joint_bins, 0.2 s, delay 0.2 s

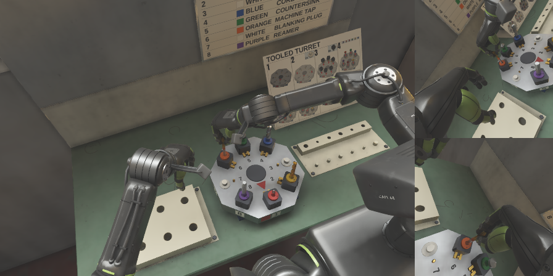R joints 104 3 -95 86 -109 59 -124, 500 158 204, 7 5 -100, 80 60 9, 0, tips 15 36 124, 24 53 126, 6 51 125, -10 41 62, -22 40 56. L joints 123 85 -93 121 103 -77 9, 380 313 276, 0 0 -100, -86 51 0, 58, tips 15 -10 125, 24 -83 126, 6 -83 125, -10 -40 66, -21 -40 59. Torso joints 467. Base. Camera -42 339 929, 61 -15 -78, -34 -93 -10

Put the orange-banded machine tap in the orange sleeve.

125 128 125 129 124 126 131 0 128 128 128 128 128 128 128 128 128 128 128 128 128 128 128 128 128 128 128 128 128 128 154 128 128 128 128 128 128 128 128 128 128 128 128 128 128 128 128 128 128 128
